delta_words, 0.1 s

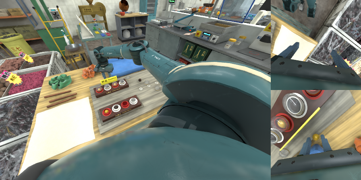R -216 458 552, 1 100 0, -100 1 6, 34. L -392 262 -50, 0 100 0, -68 0 -73, 110. Base. Head -47 47. Camera 507, 0 73 68, 100 0 0

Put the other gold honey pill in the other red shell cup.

R down 11 tipaway 0 L right 0
